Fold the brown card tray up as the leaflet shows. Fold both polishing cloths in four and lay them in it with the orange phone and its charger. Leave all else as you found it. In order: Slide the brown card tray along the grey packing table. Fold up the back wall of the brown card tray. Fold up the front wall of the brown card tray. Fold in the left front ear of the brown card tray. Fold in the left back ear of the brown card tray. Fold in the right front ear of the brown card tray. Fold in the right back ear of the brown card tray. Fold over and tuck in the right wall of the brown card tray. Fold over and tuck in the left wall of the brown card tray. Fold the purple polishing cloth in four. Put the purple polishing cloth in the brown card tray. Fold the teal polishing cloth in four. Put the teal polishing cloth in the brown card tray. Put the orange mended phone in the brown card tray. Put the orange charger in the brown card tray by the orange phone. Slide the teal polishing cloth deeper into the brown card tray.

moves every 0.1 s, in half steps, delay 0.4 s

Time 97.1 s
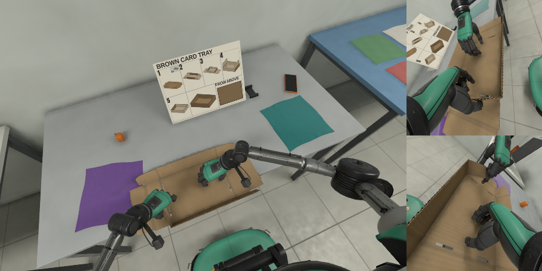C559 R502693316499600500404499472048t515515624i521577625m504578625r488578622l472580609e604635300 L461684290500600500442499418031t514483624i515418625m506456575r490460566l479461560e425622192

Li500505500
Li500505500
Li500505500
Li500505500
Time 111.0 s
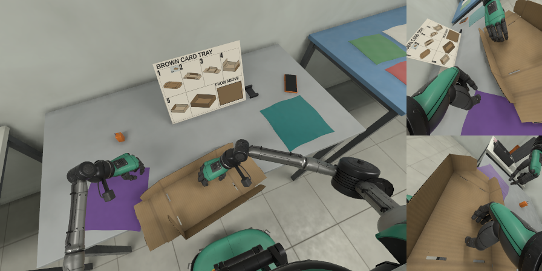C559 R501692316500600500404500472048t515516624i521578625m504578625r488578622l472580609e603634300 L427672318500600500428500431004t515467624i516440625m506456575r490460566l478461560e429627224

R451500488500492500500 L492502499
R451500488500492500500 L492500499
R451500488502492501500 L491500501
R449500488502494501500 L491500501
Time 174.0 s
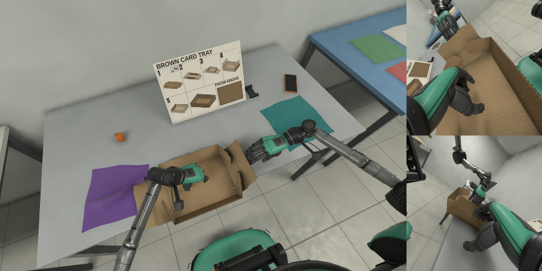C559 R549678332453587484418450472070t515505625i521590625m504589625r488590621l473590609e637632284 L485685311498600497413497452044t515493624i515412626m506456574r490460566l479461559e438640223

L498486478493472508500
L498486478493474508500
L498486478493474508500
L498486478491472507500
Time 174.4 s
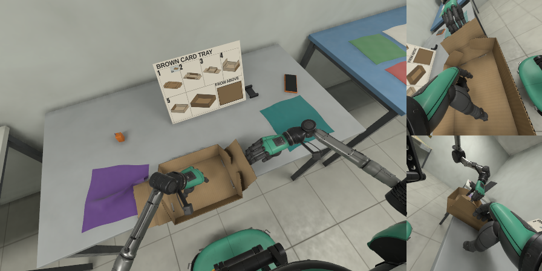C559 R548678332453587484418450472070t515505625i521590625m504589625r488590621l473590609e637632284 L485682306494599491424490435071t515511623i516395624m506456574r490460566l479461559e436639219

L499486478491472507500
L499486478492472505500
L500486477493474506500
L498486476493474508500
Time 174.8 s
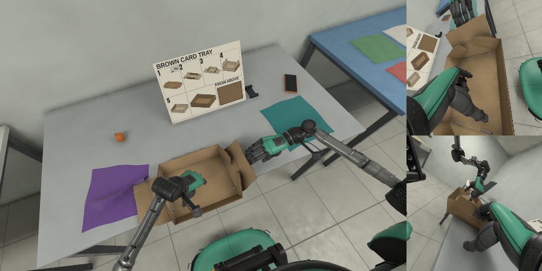C559 R548678332453587484418450472070t515505625i521590625m504589625r488590621l473590609e637632284 L484679301491598484441482421072t515512623i515395624m506456574r490460566l479461559e435638217

L499486478493472508500
L504494489492472505500
L510502497495472502500
L513508500496472500500
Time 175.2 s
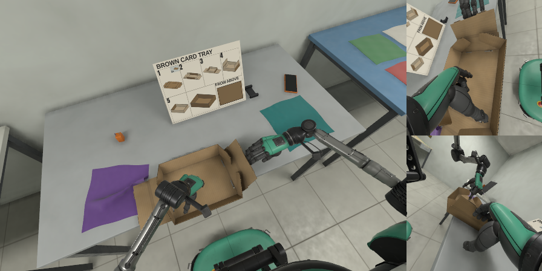C559 R548678332453587484418450472070t515505625i521590625m504589625r488590621l473590609e637632284 L484676296491597478456476414072t515512623i515395624m506456574r490460566l479461559e435638215

L513508499496470500500
L513508499496470500500
L513508500496472500500
L513508500496472500500
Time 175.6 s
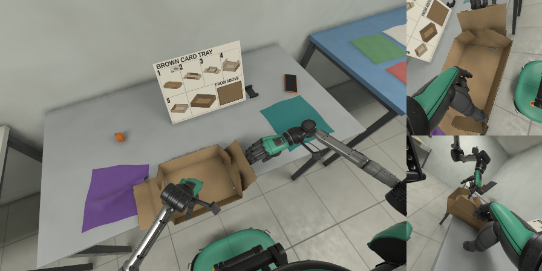C559 R548678332453587484418450472070t515505625i521590625m504589625r488590621l473590609e637632284 L485676294494596472477471407072t515512623i515395624m506456574r490460566l479461559e437640216

L513508499496470500500
L513508499497470501500
L511508500497472501500
L508512501497484501500
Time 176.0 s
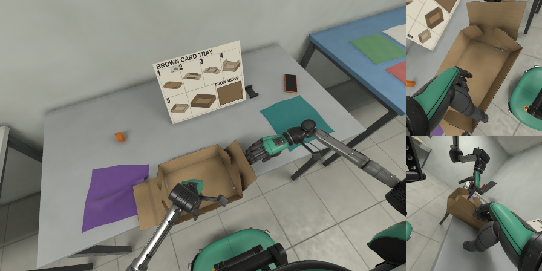C559 R548678332453587484418450472070t515505625i521590625m504589625r488590621l473590609e637632284 L488677294499595468494468405072t515512623i515395624m506456574r490460566l479461559e441643218

L504518500
L500522500
L498524499500500500500
L500522500
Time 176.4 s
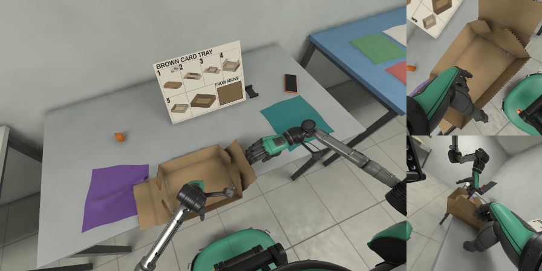C559 R548678332453587484418450472070t515505625i521590625m504589625r488590621l473590609e637632284 L491679294505594467513466407072t515512623i515395624m506456574r490460566l479461559e444646219

L501520498
L500512500
L500506500
hold
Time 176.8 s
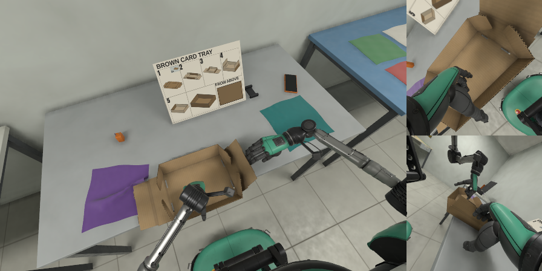C559 R548678332453587484418450472070t515505625i521590625m504589625r488590621l473590609e637632284 L491684294505594466514466407072t515512623i515395624m506456574r490460566l479461559e445647218

hold
hold
hold
L500504500
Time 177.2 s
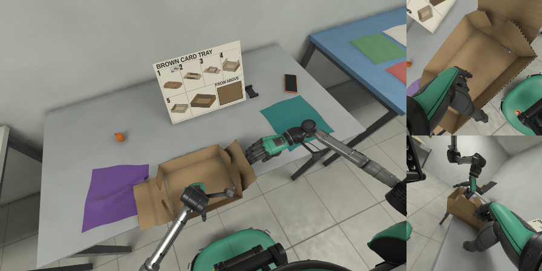C559 R548678332453587484418450472070t515505625i521590625m504589625r488590621l473590609e637632284 L491686294505594466514466407072t515512623i515395624m506456574r490460566l479461559e445647217

L500512500
L500518500
L500520500
L501518498
L499516497
L497516497498504499500
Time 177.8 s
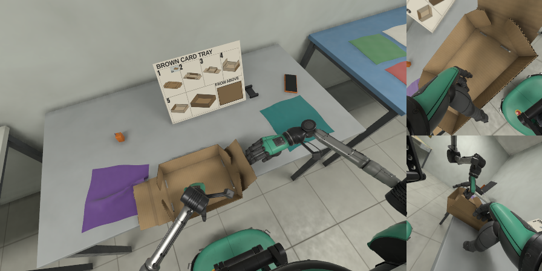C559 R548678332453587484418450472070t515505625i521590625m504589625r488590621l473590609e637632284 L491688294505594466514466407072t515512623i515395624m506456574r490460566l479461559e445647217

L494514498496510500500
L492514499494514500500i502498499
L492514499494518500500i502497499
L490514498494520500500
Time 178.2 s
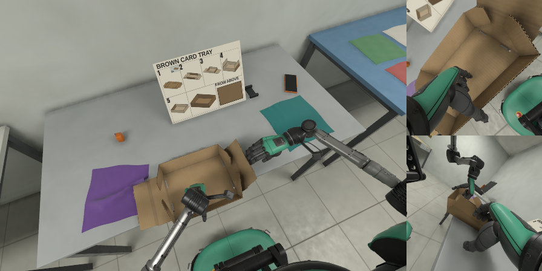C559 R549678332453587484418450472070t515505625i521590625m504589625r488590621l473590609e637632284 L491689294505595468514468406071t515512623i514396624m506456574r490460566l479461559e445647216

L491514497494522500500i503494498
L490512498494524500500
L490512498492524499500i504493498
L490512498492524499500
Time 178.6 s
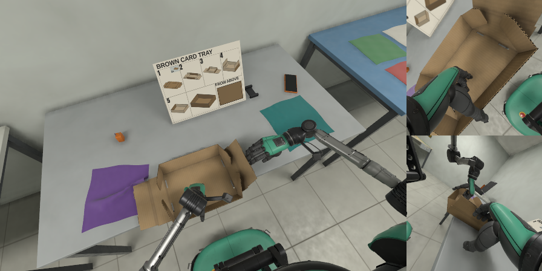C559 R549678332453587484418450472070t515505625i521590625m504589625r488590621l473590609e637632284 L489689294501595469503469405071t516513623i514398625m506456574r490460566l479461559e443646215

L488514498494526500500t497498501i504492498
L490514498494526500500
L490514498493524502500t497496501
L490516498494522500500t496494501i505494498
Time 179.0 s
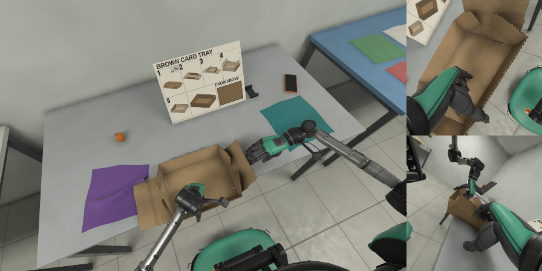C559 R549678332453587484418450472070t515505625i521590625m504589625r488590621l473590609e637632284 L488689295497595469490468406072t517514622i514397624m506456574r490460566l479461559e441644216

L490516498496522500500t495493502e490488505
L492516499494518500500t496493502
L494514498494516500500
Li505496499
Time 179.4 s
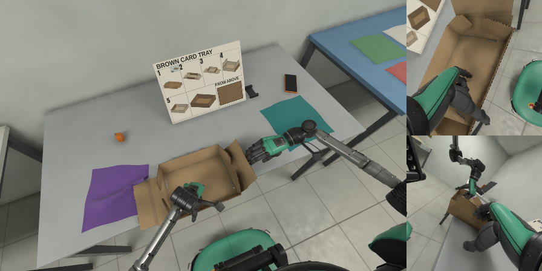C559 R549678332453587484418450472070t515505625i521590625m504589625r488590621l473590609e637632284 L486689295491595469476468408075t517516622i514394623m506456574r490460566l479461559e439642216

L499514497493506502500
Lt498499500i505497499
Lt496500500i504498500
Lt498501500
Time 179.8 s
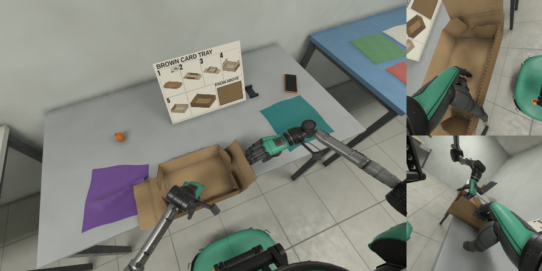C559 R548678332453587484418450472070t515505625i521590625m504589625r488590621l473590609e637632284 L484689295488595471466469411070t514510624i515393623m506456574r490460566l479461559e437640216

Lt498502500i504499500
Lt499502500i504500500
R496500500t500501500i500498500r500498500l500499500
R488496498t500506500i500495500m500498500 L500516496t500501500i504502501
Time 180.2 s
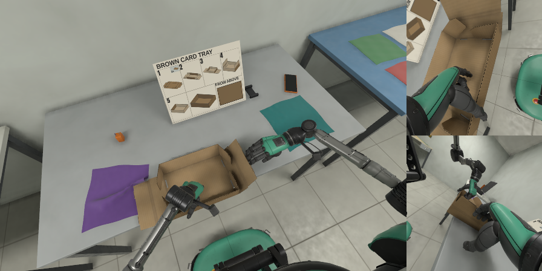C559 R549678332453587484418450472070t515505625i521590625m504589625r488590621l473590609e637632284 L484689295488595471465469412070t513510624i515393623m506456574r490460566l479461559e437640216

R482492496t501513500i500492501m500496500 Li504503501
R481492495499500502500t500500499i500499500m500499500l499503499 Li504504502
R481492495t500496500i500502500l499504499 L500518494i503506502
R479492494 L500520494t501499500i503507502
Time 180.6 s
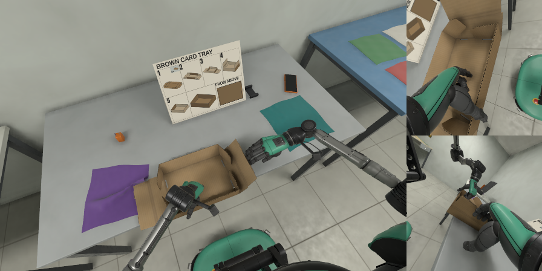C559 R548678332453587484418450472067t515506625i521588625m504588625r488588621l473587610e636632284 L484689295488595472465469411072t513512623i516394623m506456574r490460566l479461559e437640216

R479492494499500502500t500500501i500499500m500498500r500497500l499502499 Li503508502
R481492495t500502500m500497500l499501499 Li503509503
R482494496 Lt498498501i503510503
R482494496497500501500i500499500l500498500 Lt499498501i503511504
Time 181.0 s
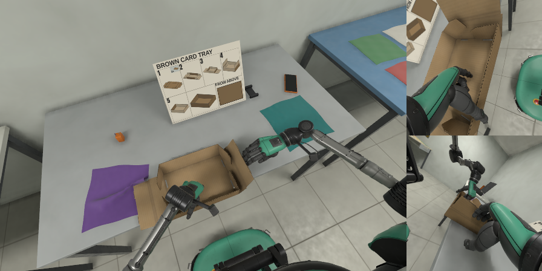C559 R544676330452586484419449472065t515507624i521587625m504587625r488588621l473589609e635632284 L484689296488595472465470411073t514513622i516395624m506456574r490460566l479461559e437640216

R482494496e496498505 Lt498498500i503512503
R482494496 Lt500498500i503512503
R482494496
R483494494499500502500
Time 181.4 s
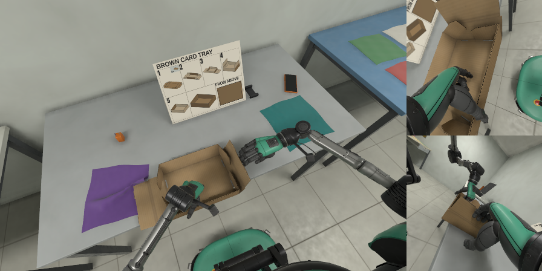C559 R540674329451585483419448472060t515509625i521585625m504583625r488585621l472589609e634633285 L484689296489596473465470411071t515513623i515397624m506456574r490460566l479461559e437640216

R483494494t500501500i500499500m500500501r500498500l500498500
R481496493t500507500i500496500m500498500 Lt499501500
R479496494499500502500t501515499i500492500m500496500r500498500
R477498494t500501500i500499500m500500499
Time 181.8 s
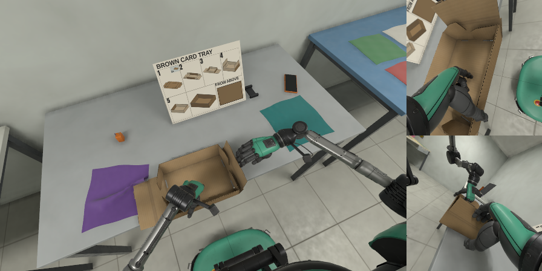C559 R537673328450585483419447473060t515509624i521585625m504583625r488585621l472587609e633633285 L484689296489596473465471411069t515511623i515398625m506456574r490460566l479461559e437640216

R477500494m500502500
R477500494499500502500 Lt499499500
R479498492m500503500
R481502493
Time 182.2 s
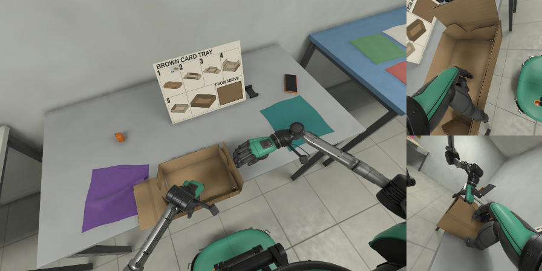C559 R533672327449584482420446473046t516519624i521579625m504580625r488583621l472585609e632634286 L484689296489596473465471411071t515513623i515397625m506456574r490460566l479461559e437640216

R481506493m500502500 Lt499498500
R482508496
R482508496
R482508496m500499500 Lt499498500
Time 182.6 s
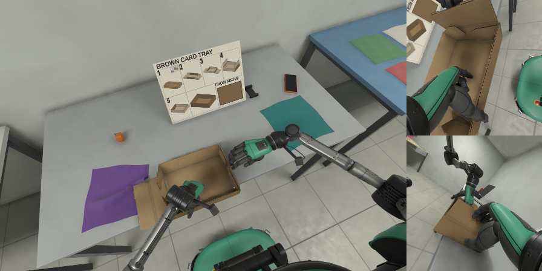C559 R529672325448584482421445473056t515512624i521582625m504582625r488583621l472585609e630636286 L484689296489596473465471411070t515512623i515397625m506456574r490460566l479461559e437640216

R482508496 Lt499498500
hold
Ri499503500 Lt500498501
hold
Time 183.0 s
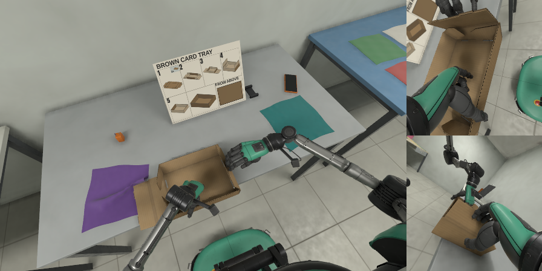C559 R526673324448584482421445473056t515512624i521581625m504583625r488583621l472585609e628637286 L484689296488596473465471411068t515510623i515397625m506456574r490460566l479461559e437640216

Lt500499500
Ri499504501
hold
Ri499505501
Ri500505500
hold
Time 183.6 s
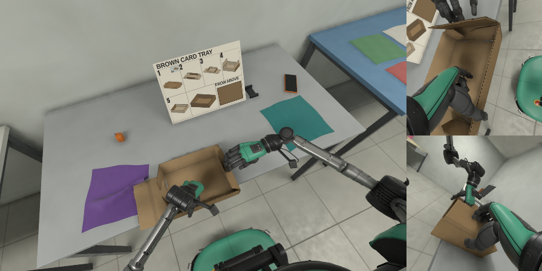C559 R524674324448584482421445473055t515512624i521580625m504582625r488583621l472585609e627637286 L484689296488596473465470411067t515508623i515397624m506456574r490460566l479461559e437640216

hold
Ri500505500
hold
hold
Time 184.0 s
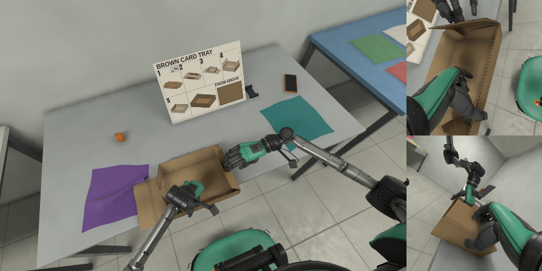C559 R524674324448584482421445473055t515512624i521581626m504582625r488583621l472585609e627637286 L484689296488596473465471411066t515508623i515397625m506456574r490460566l479461559e437640216

R492504497t500501500i500503500m500499500r500499500l500499500
R489506496
R486508497
R486508497
R484508496
R485508494i500501500r500499500l500499500
R486510497t500505500i500498500m500499500 L498518489489498502500
R488512498t500509499i500495500m500498500r500499500 L500518487489494502500
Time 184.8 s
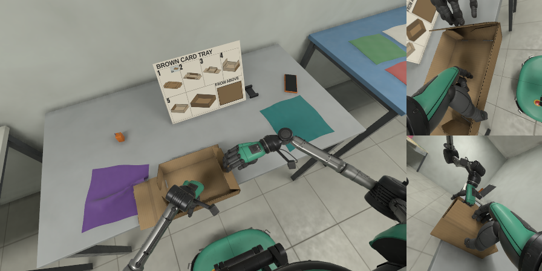C559 R523675323448584482421445473054t515512624i521581626m504582625r488582621l472584609e626638286 L484689296488596473465471411066t515508623i515397625m506456574r490460566l479461559e437640216

R488514498t500500499i500501500m500499500 L500518487489492502500t500501501
R491514497t500497500 L500518487489492502500t500503501i502511503
Lt500504500
R496506499i500503500
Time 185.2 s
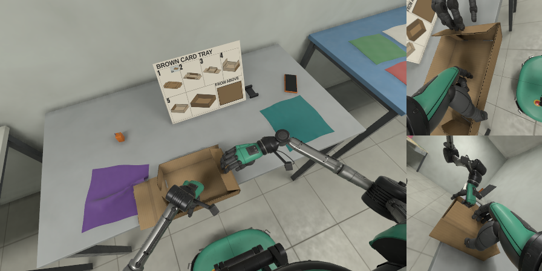C559 R521676322448584482421445473051t515515625i521579625m504581625r488582621l472583609e624639286 L484689296489596472466470411066t515508623i516397625m506456574r490460566l479461559e437640216

L498518489
Rm500500501
L498518489490500503500
R498504499501500498500i500499500m500501501
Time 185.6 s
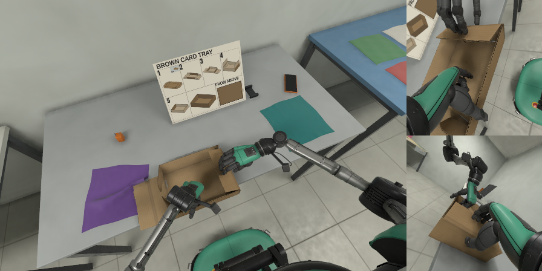C559 R519678322448583482421445473052t515514624i521580625m504580625r488581621l472583609e624640286 L485689296491595472470470409069t515511623i516397625m506456574r490460566l479461559e438641216

hold
hold
hold
hold
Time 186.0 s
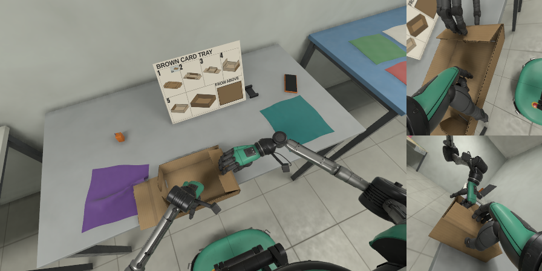C559 R519678322448584482421445473052t515513624i521581625m504580625r488581621l472583609e624640286 L485689296491596472471470409070t515512623i515397625m506456574r490460566l479461559e438641215

Rm500502501
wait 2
R498506499502500494500e501492509 L500516489490498503500
R496510500503500491500 L500516489490494503500
R494510500505500487500m499502501 L502516488489490502500
R492512497503500486500t500501500i500499500m499501501r500499500 L502516488489492502500
R494512498503500486500m499500501 L500516489490494503500
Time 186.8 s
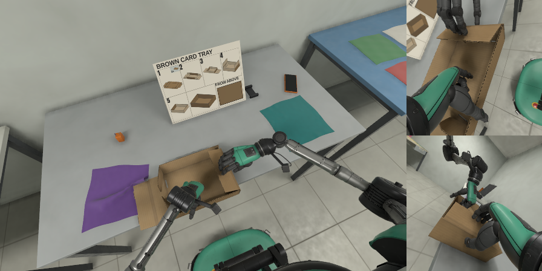C559 R519678322449584483420446473052t515513624i521580625m504580625r488581621l472583609e624639286 L485689296491596472471470409070t515512623i515397625m506456574r490460566l479461559e438641215

R494512500505500487500
R496512500505500487500
R496512500505500487500r500498500l500498500
R496514499503500486500t500505500i500497500m500498500
